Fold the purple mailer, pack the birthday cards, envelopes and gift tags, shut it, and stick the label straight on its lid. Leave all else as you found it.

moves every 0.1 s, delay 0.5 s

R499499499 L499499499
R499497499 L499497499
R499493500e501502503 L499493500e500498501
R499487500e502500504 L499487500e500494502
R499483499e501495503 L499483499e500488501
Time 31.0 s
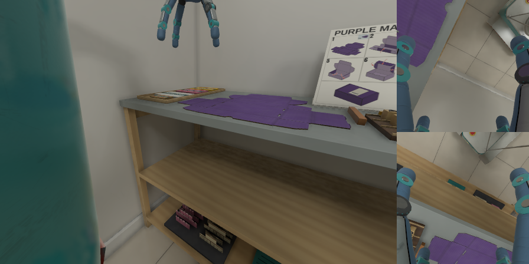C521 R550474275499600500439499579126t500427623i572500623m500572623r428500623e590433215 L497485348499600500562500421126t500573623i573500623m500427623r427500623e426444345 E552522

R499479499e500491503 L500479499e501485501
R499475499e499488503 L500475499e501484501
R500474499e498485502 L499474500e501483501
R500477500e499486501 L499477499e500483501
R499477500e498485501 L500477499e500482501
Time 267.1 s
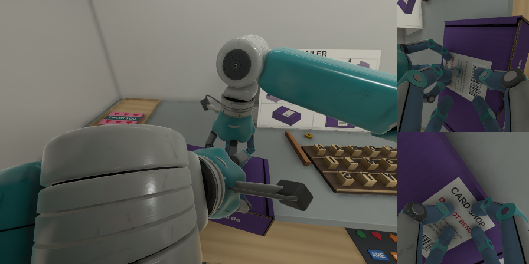C535 R519567316500600501599500488032t500478623i522500623m500523623r476500624e578520275 L512556293539567563560533427038t500526623i525500623m500475623r474500623e422538262 E503535

R492506483i496500498 L458496519507479501500e487501490
R497510494 L460496518507480501500e488500491
R500508499i498500499 L467497515506483501500e491500493
R500503501 L476497510504488501500e494500496
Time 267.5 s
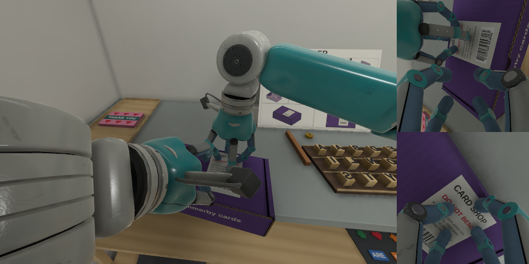C535 R518565314500600501599500488032t500478623i527500625m500523624r471500625e578520275 L496550293532565569568535435038t500526623i525500623m500475623r474500623e411537260 E503535

R501503506500498500500 L487498505502493501500e497500498
R502502512500496500500 L496499502
R503502517500495500500i501500501r501500499
R504502519500495500500r503500499
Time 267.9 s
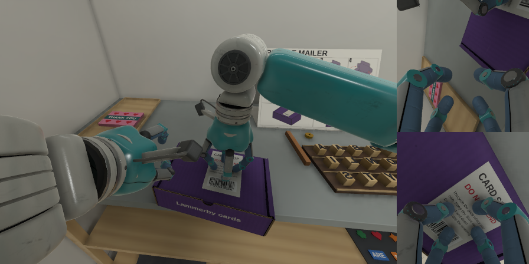C535 R515567309500600501599500488031t500478623i523500623m500522623r477500624e577523273 L477548302508558581583542462038t500526623i525500623m500475623r474500623e404538256 E503535

R504502517500495500500i502500501r503500499
R503502517500495500500i504500502m500503501r502500500
R503502517501496500500t500499501i505500502r501500500
R503500516500496500500i506500502r500500501
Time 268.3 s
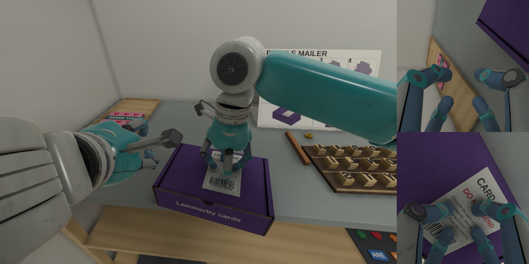C535 R516567311500600501600500491031t500478623i522500623m500522623r475500624e577522274 L471548305498555584586544474038t500526623i525500623m500475623r474500623e403538255 E503535

R503494509500497500500m500504502
R501488502i505500502r499500500
R500488499i501500500m500501500
Ri499500500m500499500
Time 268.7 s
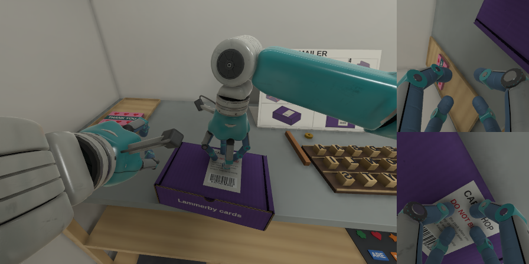C535 R517567318500600500600500498029t500478623i519500622m500521622r478500623e576519277 L471548305498555584586544474038t500526623i525500623m500475623r474500623e403538255 E503535

Ri498500499
hold
Rm500499499
hold
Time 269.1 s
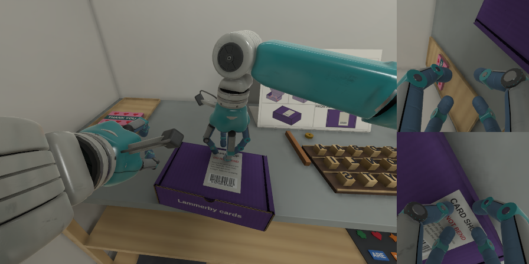C535 R517565321500600501600500502034t500477623i524500624m500524624r478500623e575516278 L471548305498555584586544473038t500526623i525500623m500475623r474500623e403538254 E503535

L500499498
hold
hold
hold
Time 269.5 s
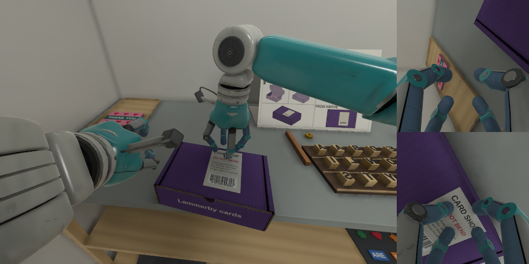C535 R517564321500600501600500502033t500477624i523500623m500523624r477500623e575516278 L471548305498555584586544474038t500526623i525500623m500475623r474500623e403538255 E503535

R497500485500504500500
R495501471500508500500e506512491
R494501465500510500500
R494501467500510500500
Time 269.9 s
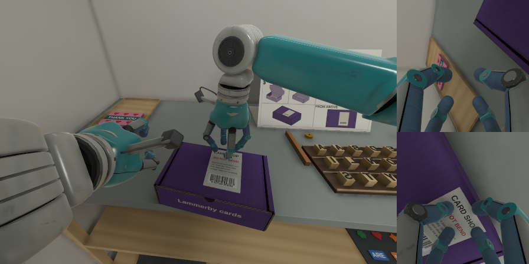C535 R517564322500600501600500502032t500477624i523500623m500523623r477500623e575516278 L471548304498555584586544474038t500526623i525500623m500475623r474500623e403538254 E503535

R495501474500508500500
R496502481500505500500
R498506490
R499510496
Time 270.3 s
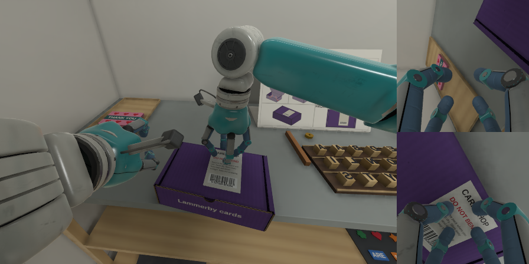C535 R516564316500600501600500497032t500477624i523500623m500523623r477500623e576519276 L471548304498555584586544473038t500526623i525500623m500475623r474500623e403538254 E503535

R500507499
hold
hold
R500494498t500490500i510500501m500510501r492500500
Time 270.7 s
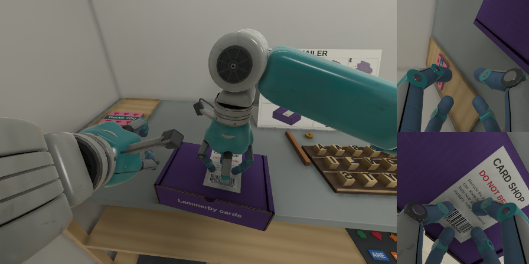C535 R514565305500600501599500485032t500477624i523500623m500523623r477500623e577524272 L471548304498555584586544474038t500526623i525500623m500475623r474500623e403538254 E503535

R501486496501500499500t500481499i520500500m500520500r484500500
R505485489508497499500t500485499i517500500m500516500r486500500
R510491481516495498500t500493500i509500500m500508500e522504493
R513495476519493498500i502500500
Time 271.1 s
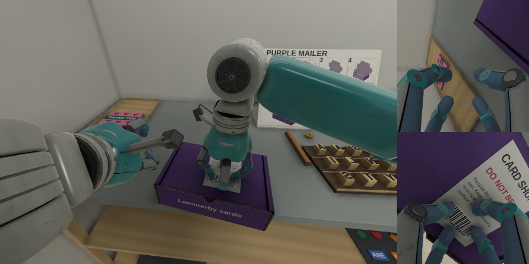C535 R514567304500600502599501485032t500477623i523500623m500523623r477500623e577525271 L471548304498555584586544474038t500526623i525500623m500475623r474500623e403538255 E503535

R513496476520493498500 L500498499
R512500479521494498500t500501500i499500500e520511481
R511504482521496499500e517515477
R509507488518498499500e513514477
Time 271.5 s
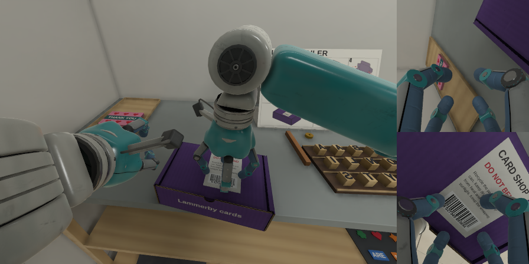C535 R515563302500600506599500486062t500462623i537500623m500537623r465500623e579525270 L471548304498555584586544473038t500526623i525500623m500475623r474500623e403538254 E503535

R506508494514499499500e509512480
R505505504508499500500e506509485
R505501511e504508488
R506499516500499500500e502507490
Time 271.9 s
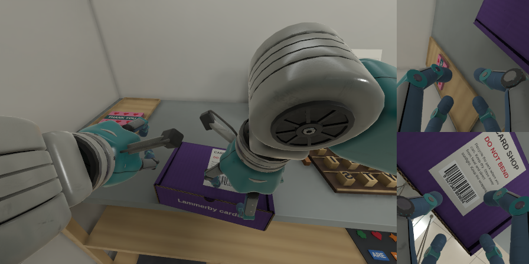C535 R520562293501593536600500496065t500461623i539500623m500539623r462500623e589528265 L471548304498555584586544473038t500526623i525500623m500475623r474500623e403538254 E503535

R505499515e500506490
R505499516500499500500e500506491
R505499516e499506491
R505499516501499500500e498506491
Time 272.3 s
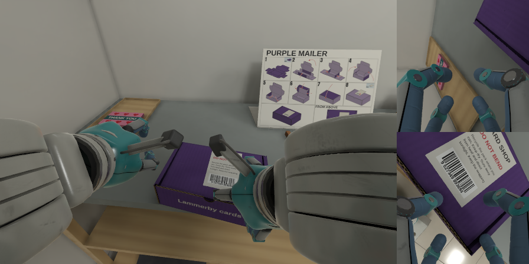C535 R523565291501584554600500499064t500461623i539500623m500539623r462500623e593534256 L471548304498555584586544474038t500526623i525500623m500475623r474500623e403538254 E503535

R505499515501498500500r502500500e497506491
R506499515e496506492
R505499514500499500500e495506493
R503498509r503500500e497503496
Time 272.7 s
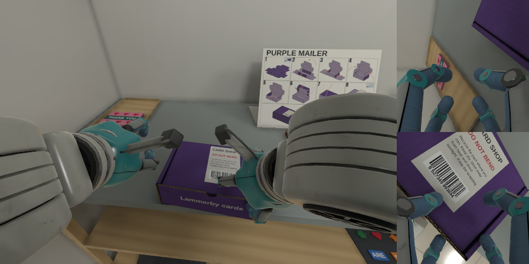C535 R525565298500584554600500500064t500461623i539500623m500539623r460500623e594536252 L471548304498555584586544474038t500526623i525500623m500475623r474500623e403538255 E503535

R501499503
hold
hold
R509483495499499500500
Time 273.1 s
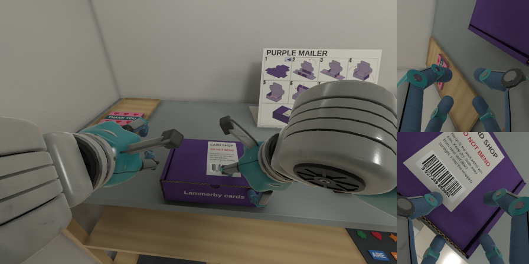C535 R528565304499584554600500502064t500461623i539500623m500539623r460500623e592539248 L471548304498555584586544474038t500526623i525500623m500475623r474500623e403538255 E503535

R520468491497498501500t500496500i504500500m500504500r498500500
R531464494494496502500t500487500i512500500m500512500r487500500
R537468501492495502500i512500500m500512500r486500500e528484506
R541473509490495502500e530481507
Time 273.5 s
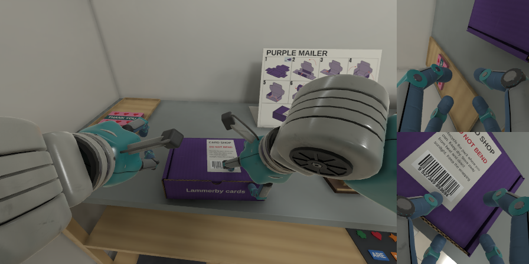C535 R529565307499584554600500503064t500461623i539500623m500539623r461500623e592540247 L471548304498555584586544474038t500526623i525500623m500475623r474500623e403538254 E503535

R542478513490494502500e529480505
R544481516490494502500
R543483516490494502500e530475505
R535487514492496502500i501500500e528473505
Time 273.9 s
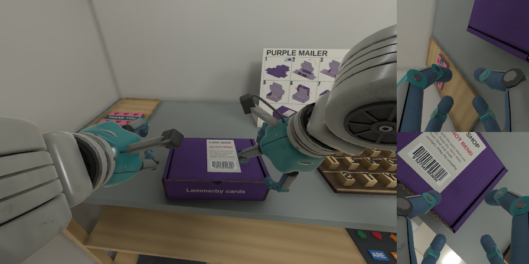C535 R536555305496586550600502506073t500456623i543500623m500543624r459500623e597537248 L471548304498555584586544474038t500526623i525500623m500475623r474500623e403538255 E503535

R525490510495497501500e520479504
R513495505497498501500
R504497501
hold
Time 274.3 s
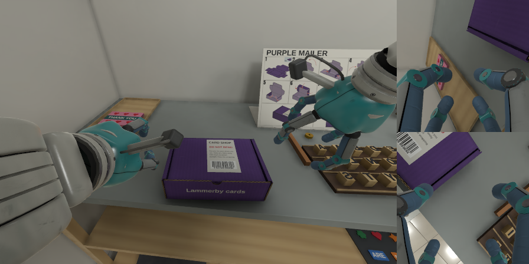C535 R554546309489593536599506513089t500449623i551500623m500551623r449500623e610529250 L471548304498555584586544474038t500526623i525500623m500475623r474500623e403538254 E503535

hold
hold
hold
hold
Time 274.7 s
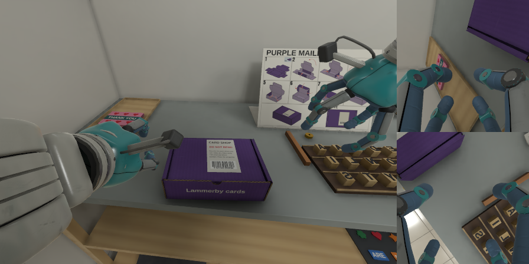C535 R566542314485595528598510518089t500449623i551500623m500551623r448500623e619520252 L471548304498555584586544474038t500526623i525500623m500475623r474500623e403538254 E503535

hold
hold
hold
hold
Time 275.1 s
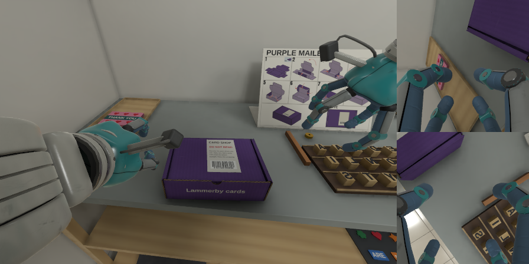C535 R566542314485595527598510518089t500449623i552500623m500551623r448500623e619520252 L471548304498555584586544474038t500526623i525500623m500475623r474500623e403538254 E503535

hold
hold
hold
hold
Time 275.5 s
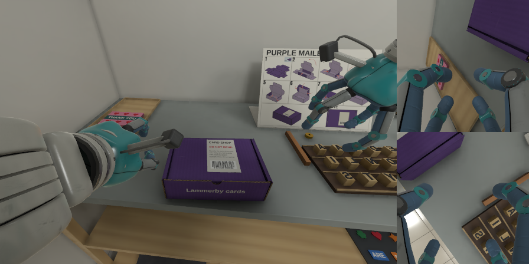C535 R566542314485595527598510518089t500449623i552500623m500551623r448500623e619520252 L471548304498555584586544474038t500526623i525500623m500475623r474500623e403538254 E503535

done
